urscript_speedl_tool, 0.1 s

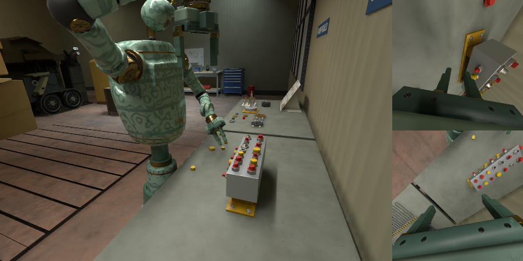R 6 12 565, 0 100 0, 73 0 68, 110. L 124 425 980, 35 69 -64, 62 -68 -39, 31. Base. Camera 1395, -1 34 94, 100 4 0

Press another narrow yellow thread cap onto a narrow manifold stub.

speedl(in_tool([0.000, 0.000, 0.000, 0.00, 0.00, 0.00]), a=5) # right
rq_move(0) # right
speedl(in_tool([0.114, -0.057, -0.061, 0.71, -0.13, -0.20]), a=5) # left
rq_move(184) # left
set_base([0.000, 0.000, 0.00])
